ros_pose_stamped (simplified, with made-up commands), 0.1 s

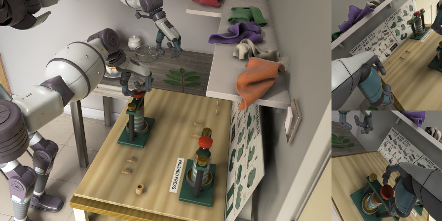R 624 30 207, -1 1 -100, 89 45 0, 12, tips 4 36 134, 43 81 135, 8 55 93. L 670 345 231, 1 -1 -100, -95 32 -1, 21, tips 25 -29 133, 25 -87 135, 9 -55 92. Base. Camera 936 -907 841, -16 80 -58, 97 24 6
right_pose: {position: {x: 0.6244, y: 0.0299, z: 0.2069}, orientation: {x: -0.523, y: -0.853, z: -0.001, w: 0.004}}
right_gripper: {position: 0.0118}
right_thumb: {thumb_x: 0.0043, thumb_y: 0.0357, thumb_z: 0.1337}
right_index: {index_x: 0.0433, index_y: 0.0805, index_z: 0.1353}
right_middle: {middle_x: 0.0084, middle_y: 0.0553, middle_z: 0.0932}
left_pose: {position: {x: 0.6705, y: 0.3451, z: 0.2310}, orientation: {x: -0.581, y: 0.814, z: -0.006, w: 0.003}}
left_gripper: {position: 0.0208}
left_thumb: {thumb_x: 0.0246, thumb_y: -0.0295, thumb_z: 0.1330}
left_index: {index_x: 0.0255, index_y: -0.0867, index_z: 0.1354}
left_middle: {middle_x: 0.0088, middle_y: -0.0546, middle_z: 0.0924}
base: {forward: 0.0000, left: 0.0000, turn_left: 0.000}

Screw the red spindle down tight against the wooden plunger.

right_pose: {position: {x: 0.6248, y: 0.0300, z: 0.2064}, orientation: {x: -0.523, y: -0.852, z: 0.000, w: 0.005}}
right_gripper: {position: 0.0000}
right_thumb: {thumb_x: 0.0149, thumb_y: 0.0396, thumb_z: 0.1316}
right_index: {index_x: 0.0368, index_y: 0.0760, index_z: 0.1323}
right_middle: {middle_x: 0.0084, middle_y: 0.0553, middle_z: 0.0940}
left_pose: {position: {x: 0.6707, y: 0.3452, z: 0.2308}, orientation: {x: -0.581, y: 0.814, z: -0.006, w: 0.003}}
left_thumb: {thumb_x: 0.0247, thumb_y: -0.0292, thumb_z: 0.1329}
left_index: {index_x: 0.0262, index_y: -0.0872, index_z: 0.1354}
left_middle: {middle_x: 0.0088, middle_y: -0.0546, middle_z: 0.0925}
base: {forward: 0.0001, left: 0.0001, turn_left: 0.000}
